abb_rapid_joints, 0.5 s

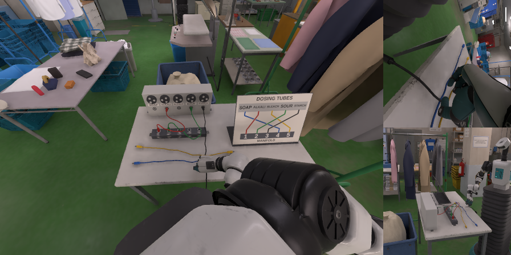R joints -51 36 139 23 -37 -45, 243 -264 860, 42 -23 -88, 49 87 0, 14, tips 17 26 106, 17 67 108, 6 43 74, -10 40 66, -21 39 59. Torso joints 408. Base. Head -35 50. Camera 62 -58 1506, 51 -37 -78, -58 -81 0
MoveAbsJ [-51.1,35.9,139.2,23.4,-36.9,-45.3], vmax, fine, tool0;
g_MoveTo 14.1;
Set_thumb [17.2,26.2,106.4];
Set_index [17.2,67.3,107.6];
Set_middle [6.3,43.4,74.2];
Set_ring [-10.0,40.0,65.7];
Set_little [-21.2,39.4,59.1];
Set_torso [408.4];
Set_base [0.0,0.0,0.0];
Set_head [-35.4,50.0];

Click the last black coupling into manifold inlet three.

MoveAbsJ [-50.8,37.2,138.3,24.0,-36.0,-44.4], vmax, fine, tool0;
g_MoveTo 14.3;
Set_index [17.2,67.1,107.6];
Set_middle [6.2,43.5,74.4];
Set_ring [-10.1,39.9,65.7];
Set_little [-20.9,39.5,58.9];
Set_base [-55.8,72.7,-6.7];
